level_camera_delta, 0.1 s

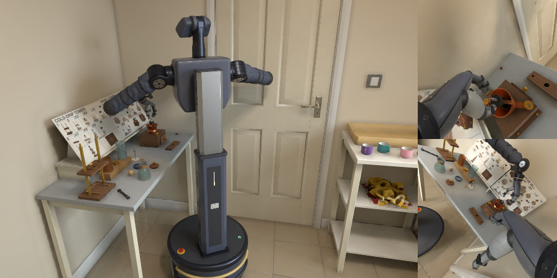R -43 493 1902, 0 100 0, -99 0 -12, 96, tips 15 -12 123, 21 106 124, 4 106 125, -13 107 122, -28 104 102. L -425 575 1954, 0 100 -1, -48 -1 -88, 35, tips 15 -21 124, 24 -71 125, 6 -72 125, -10 -41 63, -22 -40 57. Base. Camera 1541, -1 36 93, 100 3 0

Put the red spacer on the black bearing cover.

R500500500i500500500 L500498500500500500499t500500500i500500500m500500500r500500502l500500502 B500500500
